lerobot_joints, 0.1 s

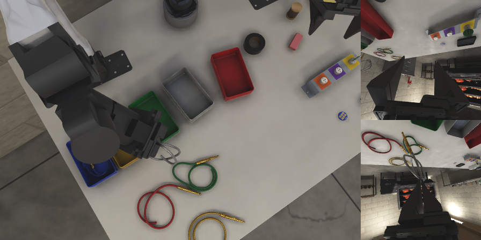R joints 3 -23 116 48 64 -27, 340 -231 187, 55 46 -70, -63 77 1, 4. L joints 14 -30 120 54 78 -18, 291 223 170, 51 -33 -80, 57 82 3, 75. Camera 418 -210 720, -18 8 -98, 46 89 -1
{"right_j1.pos": 2.6, "right_j2.pos": -23.2, "right_j3.pos": 116.2, "right_j4.pos": 47.8, "right_j5.pos": 64.2, "right_j6.pos": -27.1, "right_grip.pos": 5, "left_j1.pos": 13.6, "left_j2.pos": -29.9, "left_j3.pos": 120.3, "left_j4.pos": 53.9, "left_j5.pos": 78.5, "left_j6.pos": -18.3, "left_grip.pos": 100}

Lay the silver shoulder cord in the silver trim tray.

{"right_j1.pos": 16.3, "right_j2.pos": -29.8, "right_j3.pos": 120.1, "right_j4.pos": 46.1, "right_j5.pos": 75.5, "right_j6.pos": -14.5, "right_grip.pos": 0, "left_j1.pos": 13.6, "left_j2.pos": -29.9, "left_j3.pos": 120.3, "left_j4.pos": 53.9, "left_j5.pos": 78.5, "left_j6.pos": -18.3, "left_grip.pos": 100}
